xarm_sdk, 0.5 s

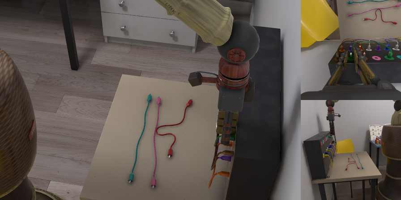R 727 -94 1025, 3 0 -100, 10 99 0, 20. Camera 603 -798 1878, -5 68 -73, 100 7 -1
arm.set_servo_cartesian([727.3, -94.3, 1025.2, -179.9, 1.6, 174.0])
arm.set_gripper_position(130)

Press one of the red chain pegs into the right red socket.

arm.set_servo_cartesian([716.1, -92.2, 1035.2, -179.9, 1.7, 174.0])
arm.set_gripper_position(156)
